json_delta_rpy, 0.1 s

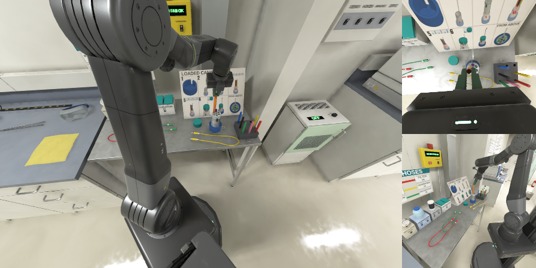R 261 -505 265, 27 -21 -94, -60 -80 0, 10. Base. Camera -114 -54 664, 46 -43 -78, -68 -73 0

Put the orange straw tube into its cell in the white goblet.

{"arm": {"position": {"x": 0.4, "y": -0.1, "z": -6.3}, "grip": 0.00}}
